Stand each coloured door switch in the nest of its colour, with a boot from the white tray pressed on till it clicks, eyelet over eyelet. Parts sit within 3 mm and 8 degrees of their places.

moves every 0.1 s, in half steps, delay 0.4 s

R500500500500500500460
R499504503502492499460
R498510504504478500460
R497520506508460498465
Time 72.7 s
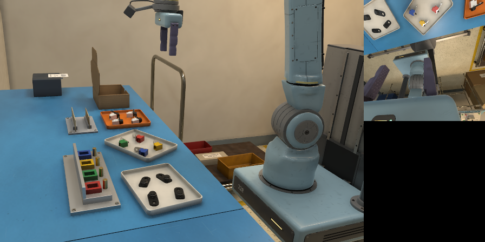C519 R488531487499600498471501596072e570475480

R496528509511442498500
R495532512512434497500
R495532512512432497500
R494534513512432497500
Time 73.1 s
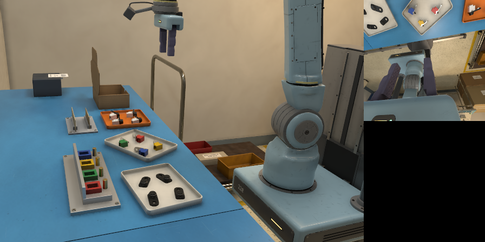C519 R488533487500600500460500592041e570475480

R494534513514432496500
R494532513514432496500
R493532511512430497500
R493532511512430500500
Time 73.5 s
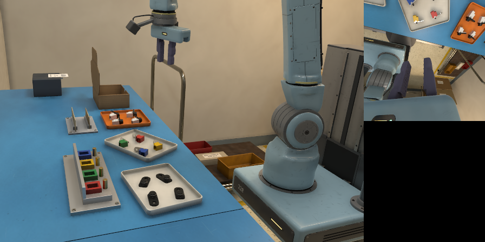C519 R487539489500600508425494566026e568475479

R493532511512432500500
R493532511512432500500
R490532511511432503500
R492532510510432506500
